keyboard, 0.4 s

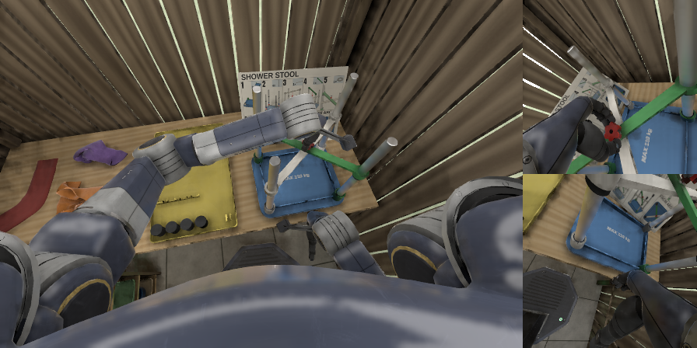R 153 638 91, 3 92 -40, 16 39 91, 96, tips 15 -12 123, 21 106 124, 4 106 125, -13 107 122, -28 104 102. L 141 496 346, -1 100 0, -52 0 -85, 29, tips 16 -25 124, 23 -69 125, 6 -69 125, -10 -40 61, -21 -39 55. Base. Head -6 64. Camera 1565, 0 90 44, 100 0 0

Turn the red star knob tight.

L> e41 x16 thumb 0 -2 -1 index 0 2 0 middle 0 2 -2 ring 0 -1 -3 little -1 -1 -3
